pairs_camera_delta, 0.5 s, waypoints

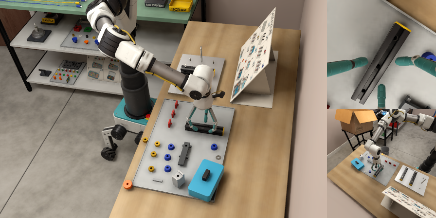R 176 76 1744, 9 68 73, -27 72 -64, 56, tips 0 -34 199, 30 18 199, -30 17 199. Base. Camera 1375, -9 -68 -72

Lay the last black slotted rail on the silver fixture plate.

position x=+1 y=+10 z=+10 rotation rx=+0.0 ry=+0.1 rz=-0.1 grip=-1 thumb thumb_x=+0 thumb_y=+0 thumb_z=+0 index index_x=+0 index_y=+0 index_z=+0 middle middle_x=+0 middle_y=+0 middle_z=+0 | base forward=+0 left=+0 turn_left=+0.0
